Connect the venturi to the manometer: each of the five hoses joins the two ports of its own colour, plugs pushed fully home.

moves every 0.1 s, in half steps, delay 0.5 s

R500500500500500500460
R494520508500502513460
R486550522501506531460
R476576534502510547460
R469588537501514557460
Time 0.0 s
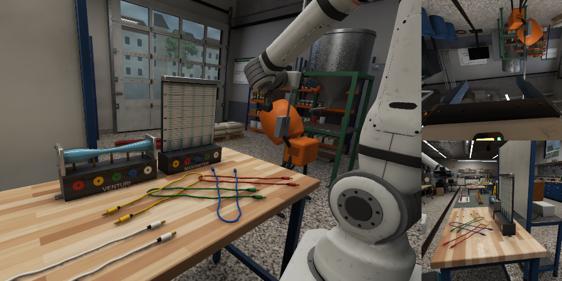C514 R571495435572507569431500572110e573445327

R464590530503518561460
R459588526506522561465
R455586526506524558500
R453582524506524558500
R450580522507526556500
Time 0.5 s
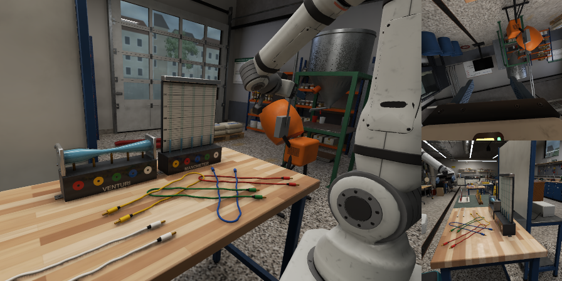C514 R568506440572523566436484575078e569445332

R447576519507530556500
R443574521507532553500
R443572521507534553500
R443570521508536552500
R440568525509536550500
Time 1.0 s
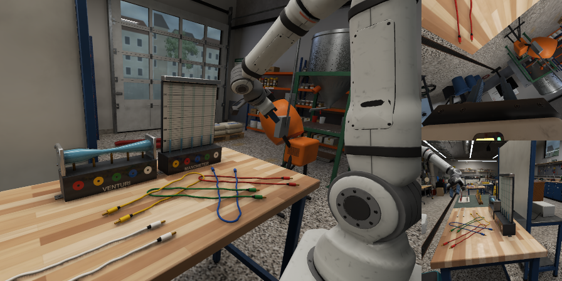C514 R557528447563556554469454583038e561446346

R439564526508538549500
R438562528506540548500
R437560529506540548500
R437560532507542546500
R440558535506544545500
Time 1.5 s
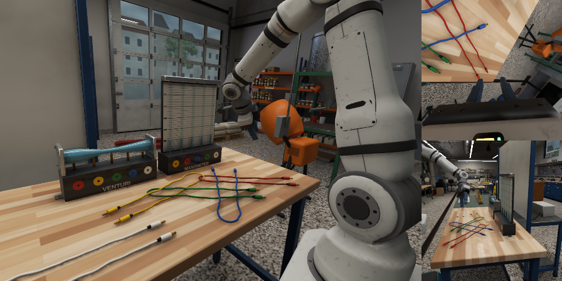C514 R542547452546578542519445582038e555450358

R441558537504544544500
R442558541504544544500
R443556544505546542500
R447552545505544539500
R453548544503540535500
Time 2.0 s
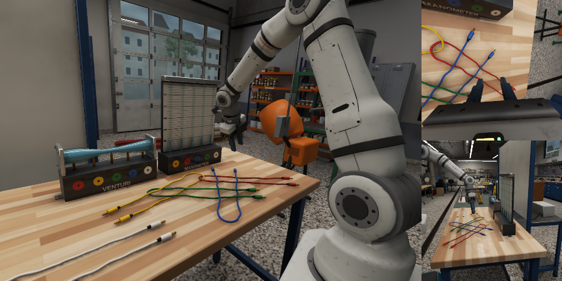C514 R526563459525591534566459562038e549456370

R463540537502534530500
R474532530503526522500
R484518518502516514500
hold
R499500502
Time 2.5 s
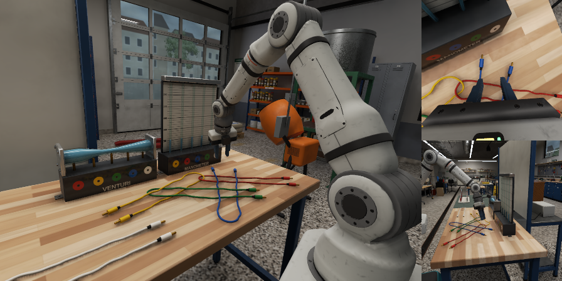C514 R512577470504595532595487529038e544465384

hold
hold
R493520502497498500500
R486542505496496499500
R485554509493496499500
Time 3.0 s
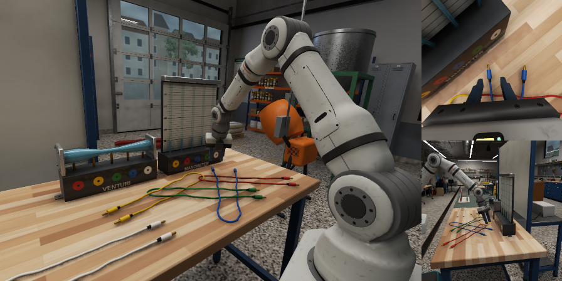C514 R507583476496595532599500512038e542471390

R491546511
R498534509497498500500
R499526507
R498520506
R499514504500500500484
R500510503
